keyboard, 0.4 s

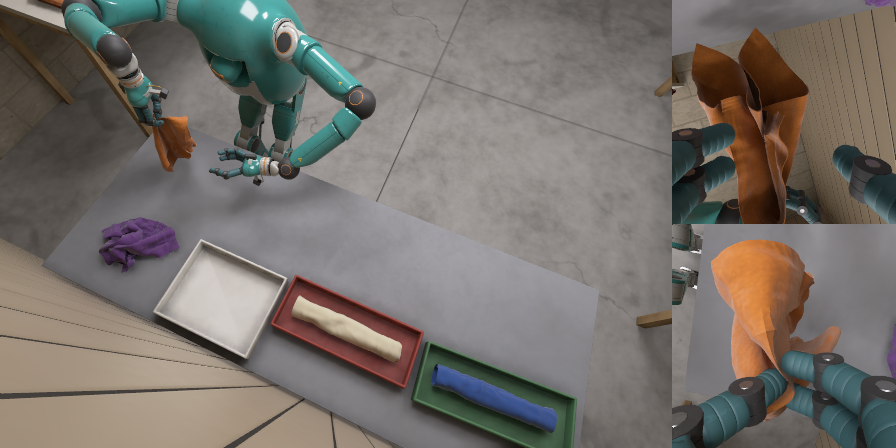R -513 832 718, -1 100 0, -11 0 -99, 0, tips 0 -7 143, 12 7 145, -12 6 145. L -362 970 659, -99 8 13, -15 -31 -94, 61, tips 0 39 145, 12 -38 147, -12 -39 147. Base. Camera 1116, 2 91 42, 100 -2 0

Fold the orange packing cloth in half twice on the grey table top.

L> a21 r9 w1 k1 e5 l1 x9 thumb 0 0 1 index 0 0 1 middle 0 0 1
